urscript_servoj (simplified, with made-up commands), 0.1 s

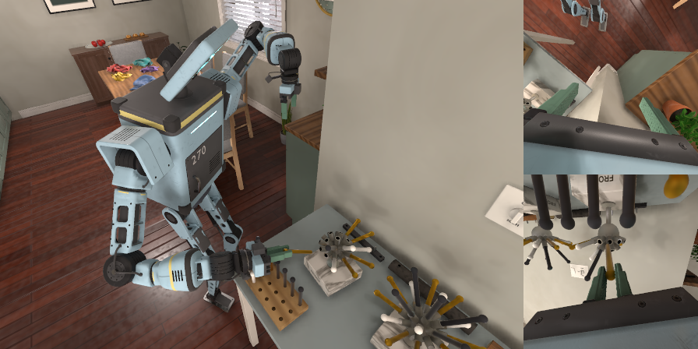R joints 16 44 -16 108 92 -22 -61, 513 -240 1002, 76 64 -13, -65 73 -23, 16. L joints -12 128 40 120 126 -82 48, 341 291 1216, 0 0 -100, 0 100 0, 110. Torso joints 508. Base. Camera 678 -714 1742, -34 69 -64, 92 39 -6
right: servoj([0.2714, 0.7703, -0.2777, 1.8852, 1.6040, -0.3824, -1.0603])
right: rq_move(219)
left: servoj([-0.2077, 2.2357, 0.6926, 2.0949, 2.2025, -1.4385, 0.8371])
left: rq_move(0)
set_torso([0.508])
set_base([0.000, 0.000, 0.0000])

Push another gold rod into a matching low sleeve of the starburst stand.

right: servoj([0.2655, 0.7188, -0.2587, 1.8551, 1.6695, -0.3816, -1.1747])
right: rq_move(255)
set_base([0.000, 0.000, 0.0003])
